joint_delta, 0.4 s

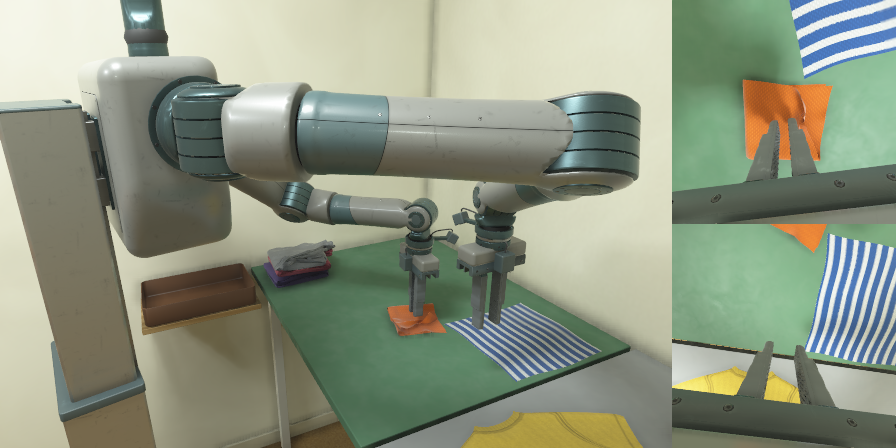R joints 90 50 -116 106 82 -65 -21, 562 -305 921, 0 0 -100, 98 -17 0, 31. L joints 51 1 -68 70 46 -94 43, 605 -58 815, 0 3 -100, -29 -96 -3, 13. Torso joints 826. Base. Camera -124 -812 1414, 51 79 -33, 83 -55 -3

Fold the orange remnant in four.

L490497495480490521491500 B500500500
